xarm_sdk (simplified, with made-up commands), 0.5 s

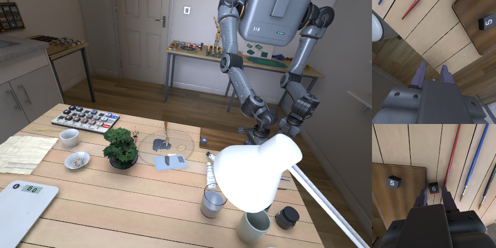R 571 -33 43, 0 1 -100, 96 27 0, 38. L 474 139 71, 1 0 -100, -79 -61 -1, 38. Base. Camera 1199 -360 616, -80 -1 -59, -10 99 13
right.set_servo_cartesian([571.1, -33.2, 43.0, 179.7, -0.6, 105.7])
right.set_gripper_position(346)
left.set_servo_cartesian([473.8, 138.8, 71.2, -179.6, -0.2, -52.3])
left.set_gripper_position(346)
base.move(0.0, 0.0, 0.0)

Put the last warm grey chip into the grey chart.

right.set_servo_cartesian([571.5, -32.8, 23.0, 179.7, -0.6, 106.0])
